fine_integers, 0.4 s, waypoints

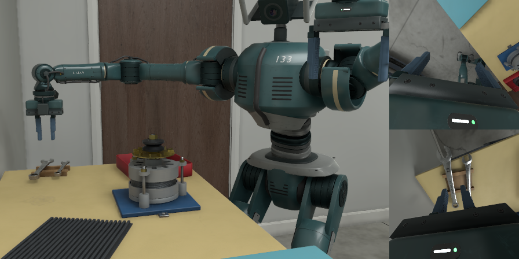R 428 -638 121, 0 0 -100, -76 65 0, 30. L 455 352 356, 0 0 -100, 0 -100 0, 110. Base. Camera 1206 612 381, -77 -61 -17, -62 78 1
42835,-63837,12143,-13097,28511,24,3030,45507,35214,35624,31410,15,10,11000,0,0,0

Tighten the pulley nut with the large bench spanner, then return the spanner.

42979,-65717,11662,-12399,28779,-112,3030,45495,35221,35618,31411,17,4,11000,-37,27,-3
